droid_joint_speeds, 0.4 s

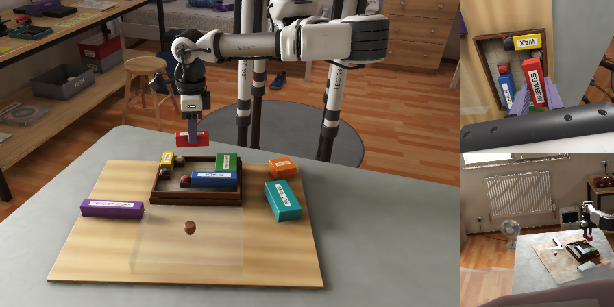R joints -34 104 89 128 80 82 -24, 566 -194 121, 2 -1 -100, -94 -34 -2, 26. Torso joints 601. Base. Camera 1329 92 613, -80 -20 -56, -24 97 1

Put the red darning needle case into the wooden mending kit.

[-0.09, -0.05, 0.08, 0.10, 0.10, -0.04, 0.21, 0.87, 0.000, 0.000, 0.000, 0.000]
